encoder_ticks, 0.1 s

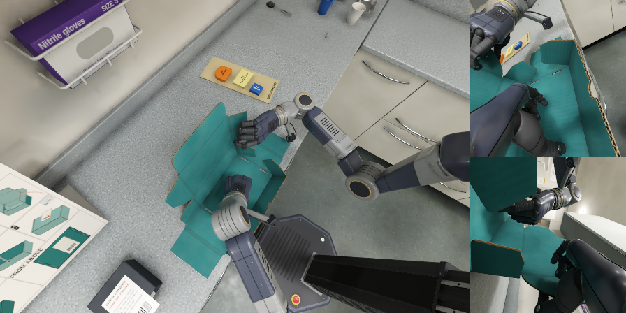R joints -7 18 25 78 80 -80 -143, 563 -88 120, 81 46 -35, -31 86 41, 30, tips 16 16 107, 16 78 108, 6 43 74, -10 40 66, -21 39 59. L joints 31 25 -56 90 46 -76 -42, 447 31 17, 0 0 -100, -34 94 0, 49, tips 16 -3 125, 15 -89 125, 6 -44 73, -10 -41 64, -21 -39 58. Torso joints 669. Base. Camera 410 200 694, 18 -37 -91, -83 -55 6
1972,2250,2327,2933,2962,1141,421,30,16,16,107,16,78,108,6,43,74,-10,40,66,-21,39,59,2399,2335,1408,3075,2572,1185,1567,49,16,-3,125,15,-89,125,6,-44,73,-10,-41,64,-21,-39,58,669,0,0,2048

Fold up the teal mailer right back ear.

1980,2299,2325,2877,2933,1157,526,30,17,15,107,16,78,108,6,43,74,-10,40,66,-21,39,59,2400,2329,1406,3059,2570,1193,1555,51,15,-2,125,15,-91,125,6,-44,73,-10,-41,64,-22,-39,57,669,0,0,2048
